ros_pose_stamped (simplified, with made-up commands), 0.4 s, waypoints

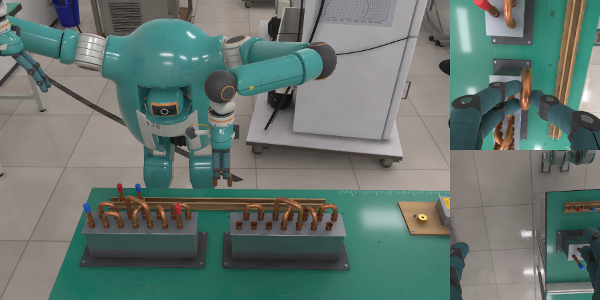R 336 -342 1202, 0 0 -100, 0 100 0, 126, tips 0 -75 146, 12 74 147, -12 74 147. L 486 192 1043, 3 0 -100, -100 1 -3, 7, tips 0 13 145, 12 -11 147, -12 -12 146. Base. Camera 1313 234 1748, -79 -3 -61, -3 100 -1
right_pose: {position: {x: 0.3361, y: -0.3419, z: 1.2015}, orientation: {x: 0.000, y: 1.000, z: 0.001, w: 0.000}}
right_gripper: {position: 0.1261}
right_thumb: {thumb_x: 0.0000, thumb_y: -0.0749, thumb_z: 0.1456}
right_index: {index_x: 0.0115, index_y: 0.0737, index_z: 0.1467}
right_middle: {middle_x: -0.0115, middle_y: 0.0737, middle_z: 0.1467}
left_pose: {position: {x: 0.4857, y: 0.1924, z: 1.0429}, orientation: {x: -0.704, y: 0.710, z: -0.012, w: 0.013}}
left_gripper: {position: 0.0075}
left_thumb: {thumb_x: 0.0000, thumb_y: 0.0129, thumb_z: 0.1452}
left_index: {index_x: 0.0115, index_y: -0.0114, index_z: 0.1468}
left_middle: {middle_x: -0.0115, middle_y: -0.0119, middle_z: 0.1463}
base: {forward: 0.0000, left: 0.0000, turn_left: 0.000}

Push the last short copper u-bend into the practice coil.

right_pose: {position: {x: 0.3362, y: -0.3421, z: 1.2013}, orientation: {x: 0.000, y: 1.000, z: 0.001, w: 0.000}}
left_pose: {position: {x: 0.5409, y: 0.2740, z: 1.0394}, orientation: {x: -0.704, y: 0.710, z: -0.016, w: 0.020}}
left_gripper: {position: 0.0000}
left_thumb: {thumb_x: 0.0000, thumb_y: 0.0026, thumb_z: 0.1410}
left_index: {index_x: 0.0115, index_y: -0.0022, index_z: 0.1430}
left_middle: {middle_x: -0.0115, middle_y: -0.0042, middle_z: 0.1434}
base: {forward: -0.0001, left: 0.0000, turn_left: 0.000}
